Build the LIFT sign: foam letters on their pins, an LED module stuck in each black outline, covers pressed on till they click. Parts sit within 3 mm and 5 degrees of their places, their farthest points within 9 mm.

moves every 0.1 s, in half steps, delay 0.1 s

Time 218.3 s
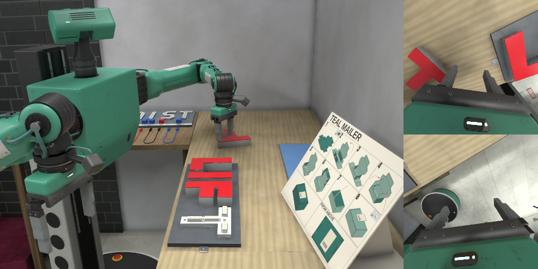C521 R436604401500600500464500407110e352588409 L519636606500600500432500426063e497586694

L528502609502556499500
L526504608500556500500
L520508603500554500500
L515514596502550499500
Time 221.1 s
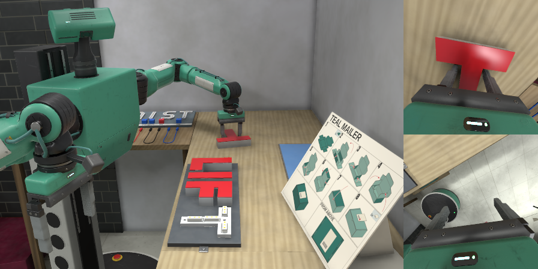C521 R436604401500600500464500407110e352588409 L527653645500600500401500486063e466586714

L498498501500502500460
L498498501500500500460
L498498501500500500460
L500498500500500500490
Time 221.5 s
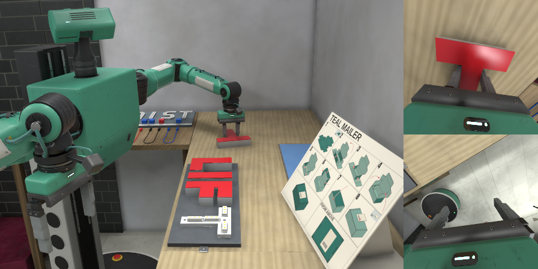C521 R436604401500600500464500407110e352588409 L527653645500600500401500487043e466586714

L500498500500500500490
L498498501500500500490
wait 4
L498482501
L498462501
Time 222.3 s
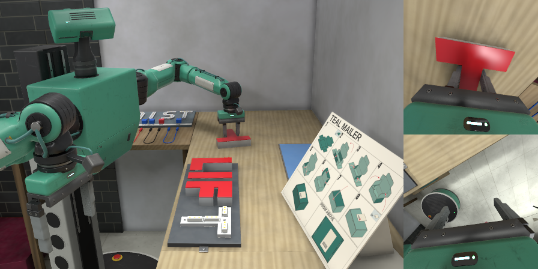C521 R436604401500600500464500407110e352588409 L527653645500600500401500487043e466586714

L498438501499498498500
L499424496499496498500
L493430469500490500500
L488448436501484502500
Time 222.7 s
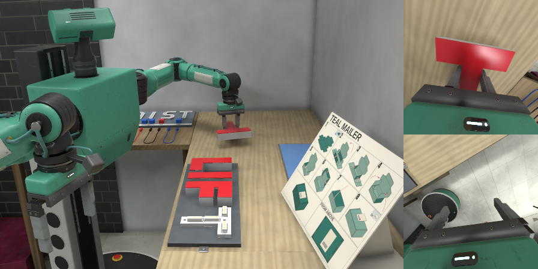C521 R436604401500600500464500407110e352588409 L527642645501600500401501485043e465586714

L485468412500478500500
Re500500500 L483482398500476500500e583496458
Re500502500 L481490392500474500500e590492449
L480494390500474500500e591492440
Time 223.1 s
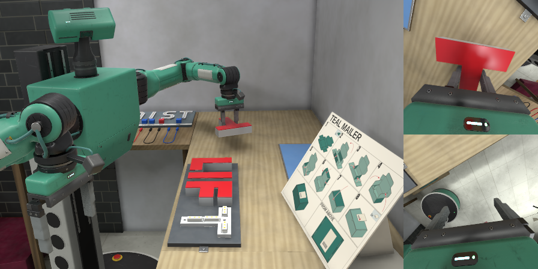C521 R436604401500600500464500407110e352588409 L524634627500600500404500471043e478586708

L478498391498474501500e590492432
L480498390498474501500e590492425
L481498392497474499500
L481498392497474499500
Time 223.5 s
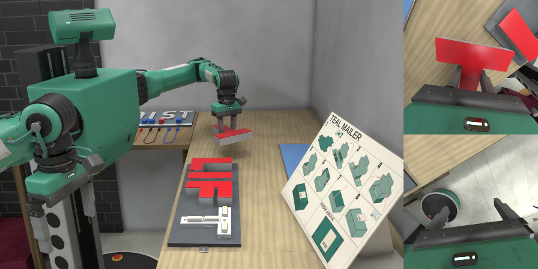C521 R436604401500600500464500407110e352589409 L520634604500600500412500453043e498584693

L480498390498474501500
L480498390498474501500
L481498392500474500500e565490392
L481496392500474500500
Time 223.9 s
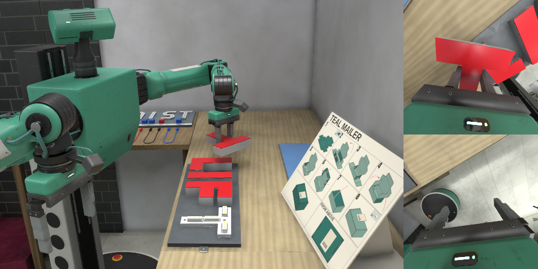C521 R436604401500600500464500407110e352589409 L516634580500600500422500437043e515584672

L481496392497474499500
L481498392497474499500
L481498394498474501500
L481498394498474501500e523492388
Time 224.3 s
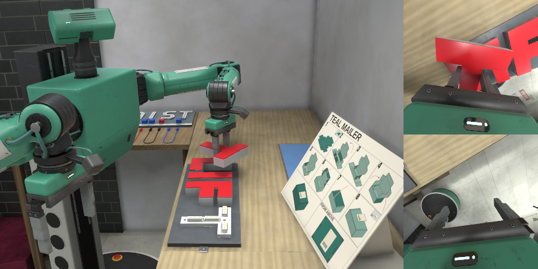C521 R436604401500600500464500407110e352589409 L512634556500600500436500423043e526582648

L481498394497474499500
L481496392499474498500
L481498392500474500500
L481498392498474501500
